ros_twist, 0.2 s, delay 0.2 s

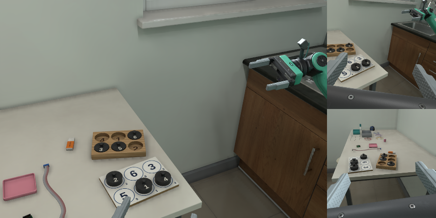R 426 -508 1048, 86 50 -11, 51 -84 21, 110. L 610 152 1065, 1 -99 -13, -100 0 -6, 110. Camera 526 523 1521, 19 -83 -53, -97 -24 3

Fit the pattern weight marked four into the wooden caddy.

right_twist: {linear: {x: 0.041, y: 0.058, z: -0.023}, angular: {x: -0.09, y: 0.13, z: 0.04}}
right_gripper: {position: 0.069}
left_twist: {linear: {x: 0.000, y: -0.001, z: 0.000}, angular: {x: 0.00, y: 0.00, z: 0.00}}
left_gripper: {position: 0.110}
